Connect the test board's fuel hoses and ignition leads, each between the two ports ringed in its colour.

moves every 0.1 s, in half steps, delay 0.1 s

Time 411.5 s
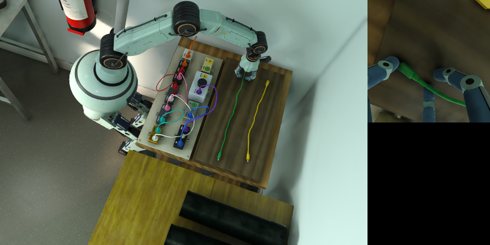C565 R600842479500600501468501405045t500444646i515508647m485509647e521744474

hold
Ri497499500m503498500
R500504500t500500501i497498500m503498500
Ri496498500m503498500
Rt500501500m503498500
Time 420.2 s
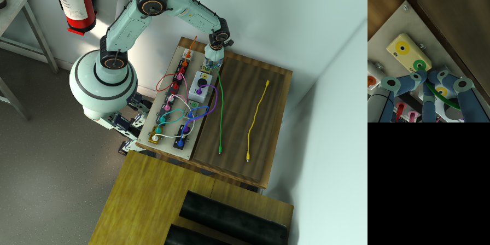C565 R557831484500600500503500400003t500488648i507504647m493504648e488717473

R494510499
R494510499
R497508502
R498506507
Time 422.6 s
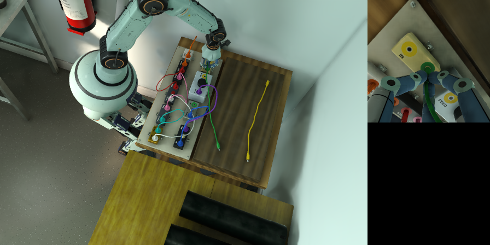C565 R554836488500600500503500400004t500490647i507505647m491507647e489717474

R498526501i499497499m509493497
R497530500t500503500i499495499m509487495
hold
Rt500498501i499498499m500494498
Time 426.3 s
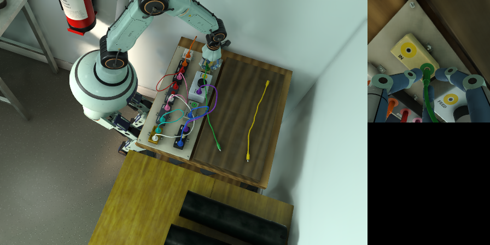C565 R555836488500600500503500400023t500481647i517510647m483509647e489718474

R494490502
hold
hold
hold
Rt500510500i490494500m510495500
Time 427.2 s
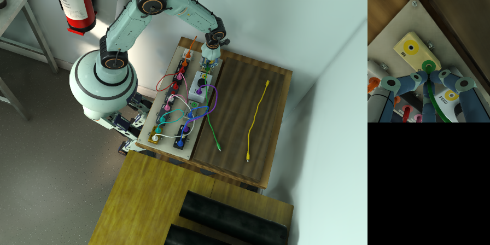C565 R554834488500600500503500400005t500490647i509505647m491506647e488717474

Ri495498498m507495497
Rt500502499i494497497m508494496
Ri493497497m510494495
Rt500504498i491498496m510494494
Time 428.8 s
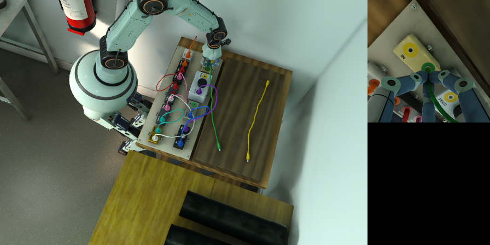C565 R555835488500600500503500400004t500490647i508505647m492505647e489717474

Ri495496498m506498498
Rt500502499i494494498m507496498
hold
hold
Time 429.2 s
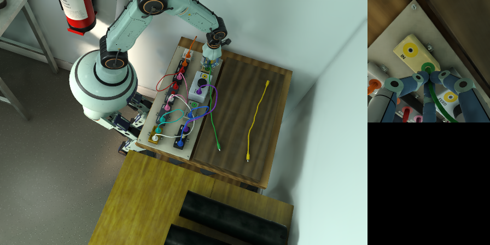C565 R555834488500600500503500400003t500491648i508506648m492506648e488717474

hold
R500504500
hold
R500506503
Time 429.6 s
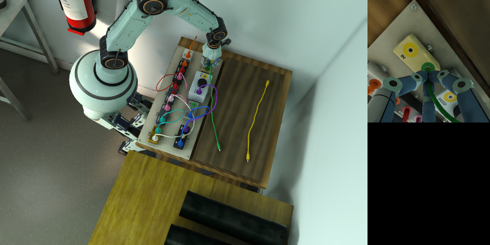C565 R555834488500600500503500400003t500489648i508504648m492504648e488717474

R500508503
R498512501
R498516501
R498518501t500501498i498500498m501499498
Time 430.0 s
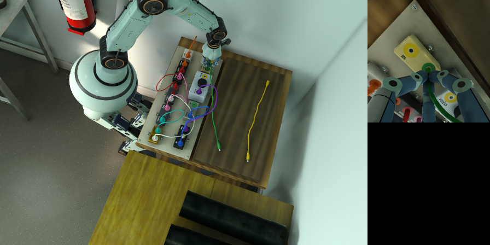C565 R555835488500600500503500400003t500489648i508504648m492504648e489717474

R498520501t500502497i497500496m502499497
R497524500t500503496i496501496m502499497
R497526500t500504496i495500496
R498526501t500505498i494500498m503498500
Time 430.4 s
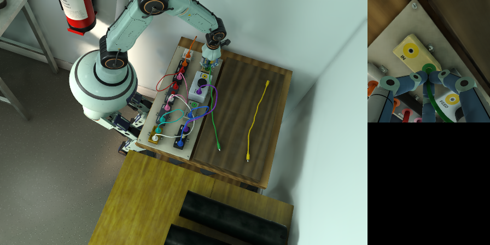C565 R554836488500600500503500400004t500489646i508504645m492505645e489717474

R498522501t500505500i493499500m504497501
R498522501
hold
Rt500500501i498498501m501499502
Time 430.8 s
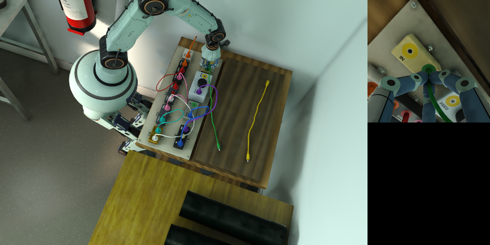C565 R555837488501600500503500400003t500490646i508505646m492505646e490718474

R498522501i497498501m501498502
R500510503i496497501m502498502
R502498503t500502500i494498500m502498502
R502498503t500503498i493497497m502497500
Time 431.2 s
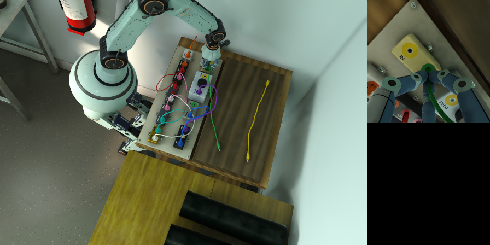C565 R555836488501600500503500400004t500489648i509504648m493504648e489718474

Rt500505497i492497494m504497497
hold
hold
Rt500501500i499498498m502498497
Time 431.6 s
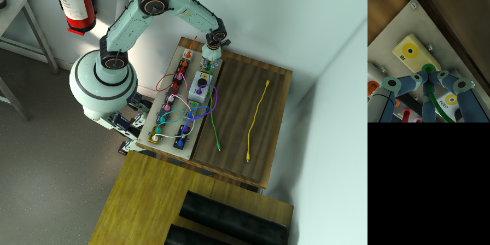C565 R555836488500600500503500400004t500490647i508505648m491505649e489718474

Rt500499500i499497498m504497495
Rt500495500i505502499m496502498
Rt500490500i509504499m492504499
Rt500492500i509505499m491505499
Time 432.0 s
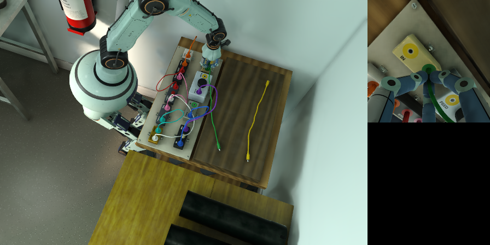C565 R555836488500600500503500400006t500489647i509506647m491506646e489718474

Rt500497500i505503500m495503500
Ri501501501m499500501
R502504496
R504508492i499499500
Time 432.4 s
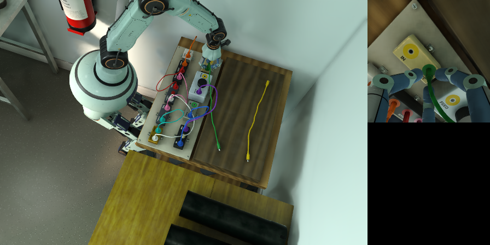C565 R555836489500600500503500400022t500482647i517510646m483510646e489718474

R512508489
R521506487
R523504488
R518500491
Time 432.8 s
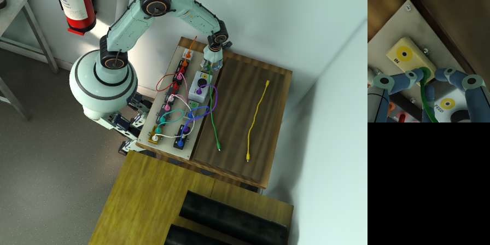C565 R557838487500600500503500400021t500482647i516509647m484509647e492719474

R511500495
hold
hold
hold
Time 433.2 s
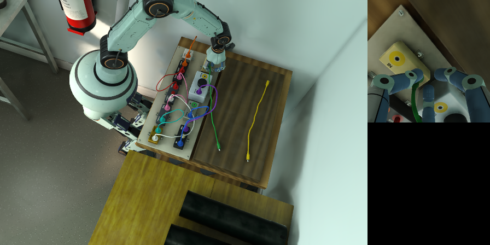C565 R560838485500600500503500400021t500482647i516509646m484509647e494720474

Rt500507500i504503499m506497499
hold
Rt500508500i505503500m506497499
Rt500509498i506503501m506496498
Ri506504501m507496498
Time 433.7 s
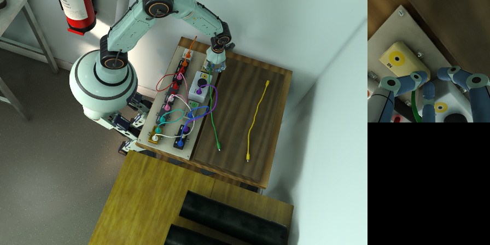C565 R560838485500600500503500400014t500490647i520512646m490506646e494720474

Rt500504498i506504500m507496497
Ri506503501
Ri504502500
hold
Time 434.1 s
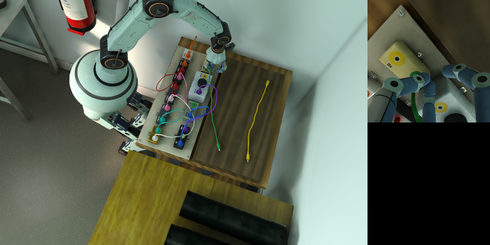C565 R560838485500600500503500400015t500494646i528516647m494504645e494720474

hold
R506474488500504500500
R515448474499512498500
R524426458496528498500
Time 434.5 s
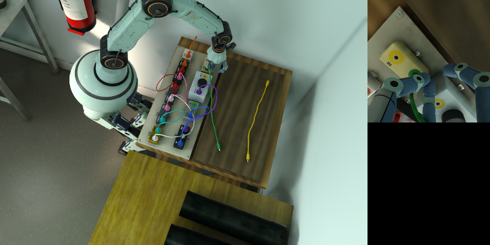C565 R561834483500600500500500400016t500494646i529517646m494504645e493719473

R530418446495542496500
R538424433495544496500
R546436424493540498500
R555462415492530499500
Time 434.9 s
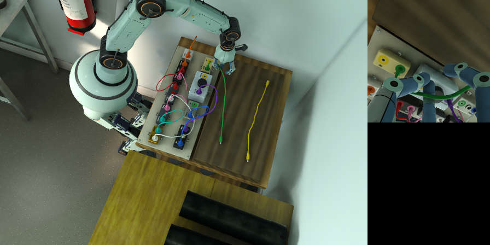C565 R568818471503600496472497404016t500494646i529517646m494504645e488717471

R562484412490518500500
R565500413491508502500
R567508409491502502500
R567514409492500503500
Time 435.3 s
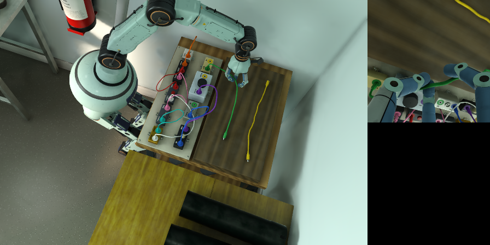C565 R582814452501600490460491409015t500494646i529517646m494504645e498723467

R567516412492500503500
R567516412491500502500
R565514413491500502500
R561512418491500502500
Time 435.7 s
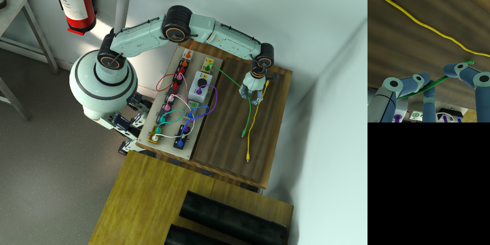C565 R596818432498599485460486409016t500493646i529517646m494504645e512736460

R557512426491500502500
R547512439490498497500
R539512449487498492500
R533510454481498481500
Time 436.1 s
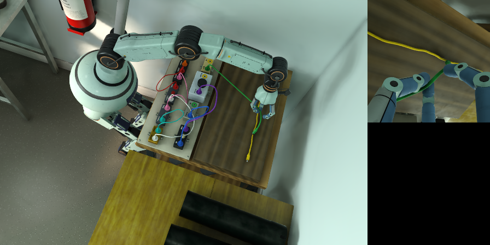C565 R608821417498598479461480410015t500493646i529517646m494503645e524753454

R531512458477498475500
R523512463475498469500
R518512474474496465500
R511508482476496468500
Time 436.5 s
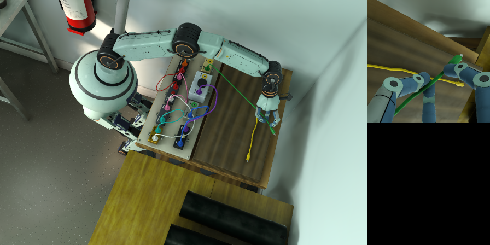C565 R614823408517591463457473414015t500493646i529517646m495504645e522750454

R508506487480496473500
R506504491485496479500
R504504495489498485500
R503502498
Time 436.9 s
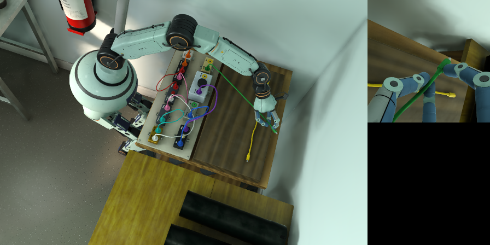C565 R616824405535581452455470416015t500493646i529517646m495504644e517742456

R502502499498500497500
hold
R500500500
hold
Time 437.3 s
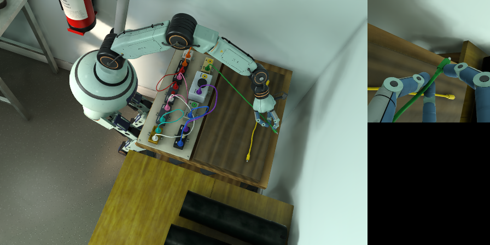C565 R617824405537579451454469417015t500493646i529517646m495504644e516741456

hold
R498500501t500497501i496498500m496501502
R496500505
R496500508i496498500
R496500508i496498500
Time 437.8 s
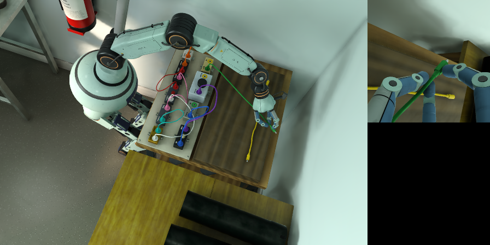C565 R616824405537579451454469417016t500491646i526515646m493505646e516741456

R495500506i496498500
R495500506i496498500
R495500506i496498500
R496500505i496498500
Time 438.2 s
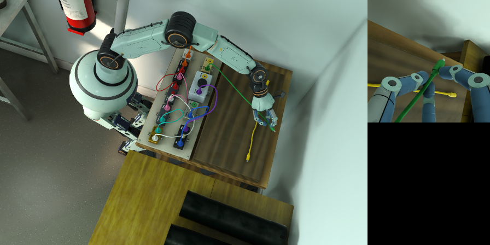C565 R615824407537579451454469417014t500490647i522513646m492505646e515740457

R496498505i496498500
R495500506i496497500
R495500506i496497500
R495500506i496497500
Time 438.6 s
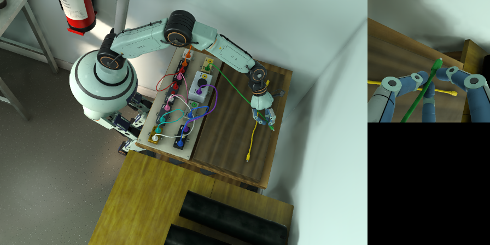C565 R614824408537579451454469417010t500490647i517510646m492505646e514739458

R495500506i496498500
R496500505i496498500
Ri496498500
R498500501i496497500
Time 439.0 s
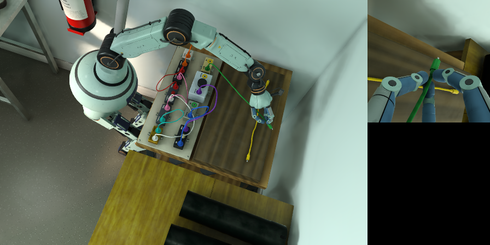C565 R613824410537579451454469417007t500490647i513508647m492505646e514738458

Rt500504498i496498497m504498498
Rt500509495i490494493m511494494
Rt500512494i486492491m514492491
hold
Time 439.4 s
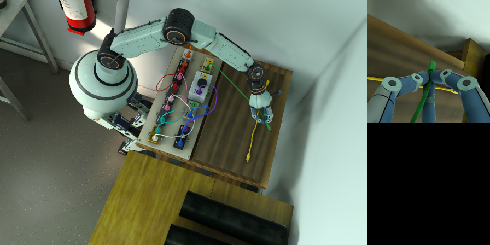C565 R613824410537579451454469417002t500492646i510506646m494504645e513738458

Rt500512494i486492492m513493492
Rt500498501i496498500m499501502
hold
Ri497499500
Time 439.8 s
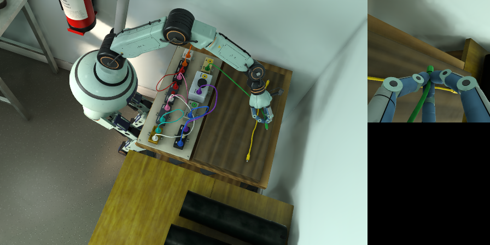C565 R613824410537579451454469417001t500492646i510505646m494503645e513738458

Ri497499500
hold
hold
hold
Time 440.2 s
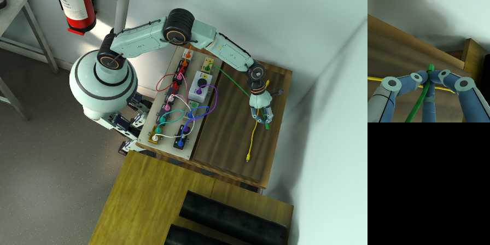C565 R613824410537579451454469417004t500489647i509505647m493504647e513738458

hold
hold
hold
R479494508510504503500
R454490519519510506500
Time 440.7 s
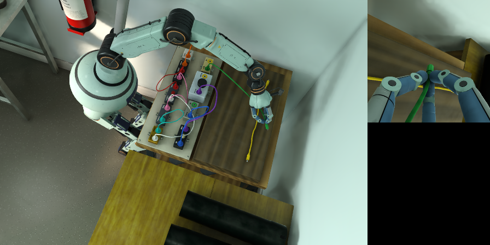C565 R613824410537579451454469417004t500489647i509505647m493504647e513738458

R433484527529516509500
R422484532535520511500
R418484533537522513500
R415486533536522516500
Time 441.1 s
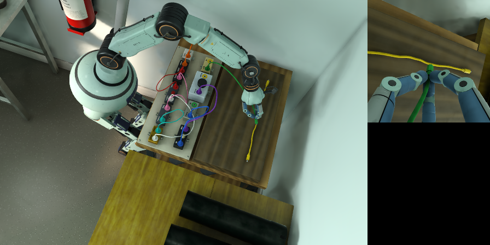C565 R599822415527589464446483417004t500489647i509505647m493504647e506730459

R413492534536522518500
R413496534536522518500
R411500531531522519500
R411504531527520517500
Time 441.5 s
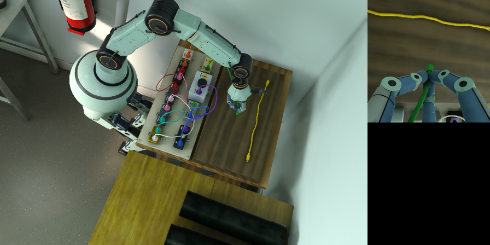C565 R580820423512598485434496425004t500489647i509505647m493504647e497724458

R409506532519516513500
R409504532513510511500
R408504530508504507500
R412506529
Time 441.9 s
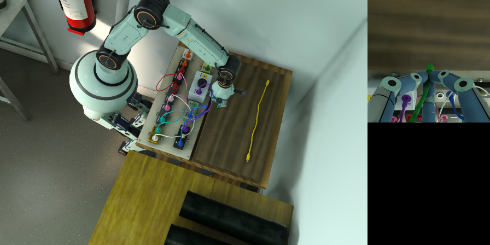C565 R560821430501600499426500433004t500489647i509505647m493504647e488718460

R423508527501502502500
R435510523
R450514517
R465516510
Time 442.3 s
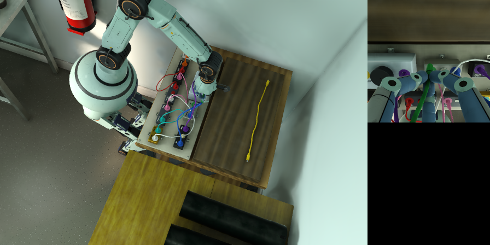C565 R543823436500600500425500434004t500489647i509505647m493504647e476712465

R479516505
R488516504
R494512502
R498506501
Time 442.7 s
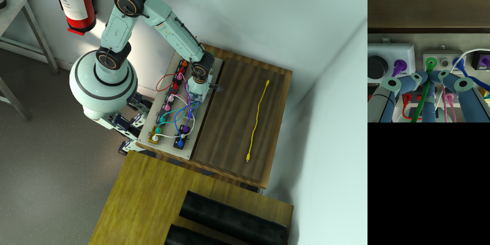C565 R538826437500600500425500434004t500489647i509505647m493504647e473712466

hold
hold
hold
R497506500
